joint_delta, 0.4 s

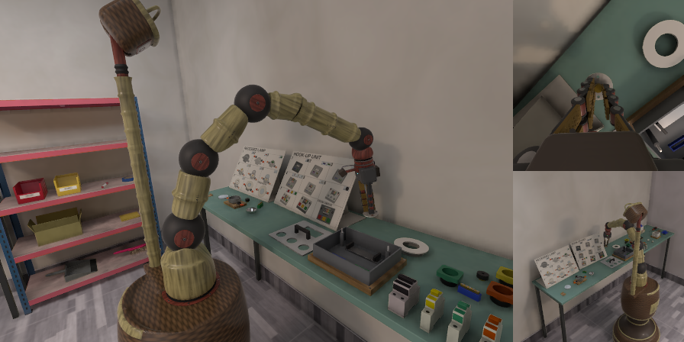R joints 19 18 21 76 0 53 22, 686 -228 97, 18 -6 -98, -66 -74 -8, 13. Torso joints 43. Base. Camera -177 -697 484, 57 79 -23, 80 -60 -7

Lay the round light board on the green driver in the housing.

R517283559695509306307496 B500500500
